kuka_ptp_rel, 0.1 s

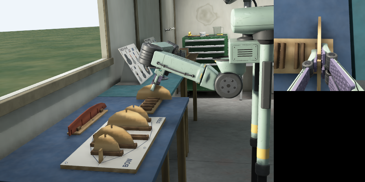R joints 3 110 90 99 96 91 -101, 632 -412 77, 44 0 -90, -1 -100 0, 5. Torso joints 619. Base. Camera 252 1395 477, 25 -94 -22, -97 -24 -6

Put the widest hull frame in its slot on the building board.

PTP_REL {A1 -0.03, A2 0.75, A3 -0.85, A4 -0.59, A5 -0.84, A6 0.66, A7 0.67}
GRIP(0.0)
